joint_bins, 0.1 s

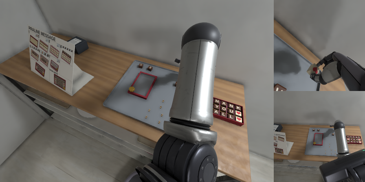R joints 138 48 -54 79 -1 -4 22, 272 -698 879, 1 -3 -100, 14 -99 3, 14, tips 12 20 105, 13 57 106, 6 37 57, -9 35 51. Torso joints 761. Base. Head -46 52. Camera 102 -57 1428, 43 -44 -78, -72 -70 0

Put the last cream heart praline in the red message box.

113 117 124 131 143 118 148 0 128 128 128 128 128 128 128 128 128 128 128 128 128 128 128 128 128 128
